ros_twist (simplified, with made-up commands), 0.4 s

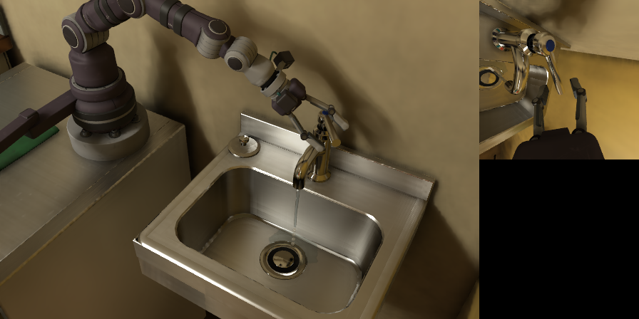R 479 41 1027, 73 22 -65, 50 47 73, 40. Camera 688 -552 1513, -40 63 -66, 85 53 -1

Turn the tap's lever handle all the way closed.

twist: {linear: {x: 0.006, y: 0.001, z: -0.005}, angular: {x: 0.00, y: 0.00, z: 0.00}}
gripper: {position: 0.040}
